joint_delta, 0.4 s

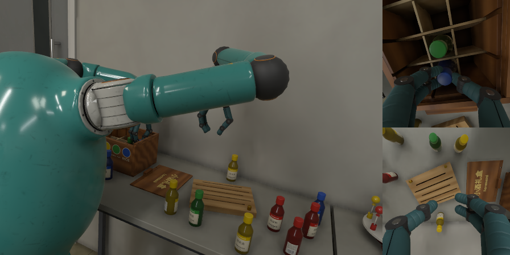R joints 101 94 -77 113 109 -91 -49, 394 -344 272, 0 0 -100, -1 100 0, 28, tips 0 -23 145, 12 22 146, -12 22 147. L joints 95 29 -77 79 -86 87 54, 468 -7 122, -8 0 -100, 96 -26 -8, 11, tips 0 15 145, 12 -13 146, -12 -14 146. Torso joints 477. Base. Camera -456 -618 541, 88 37 -29, 42 -90 12

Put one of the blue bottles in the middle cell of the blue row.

R500500500500500500500501t500500500i500500500m500500500 L500500500500500500500506t500502500i500496500m500496500
